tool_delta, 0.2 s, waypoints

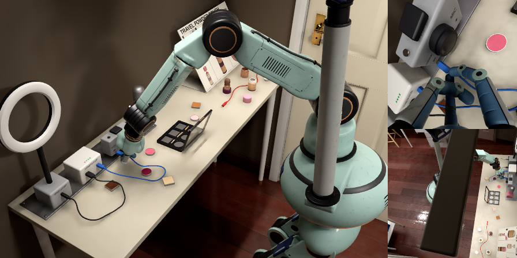R -238 910 1059, -31 88 35, 78 45 -44, 13, tips 0 28 101, 8 -3 140, -6 -2 139. Base. Camera 1084, 0 60 80, 100 0 0

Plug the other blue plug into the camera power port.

R501495501500500500502t500500499i484499490m515498490 B500500500
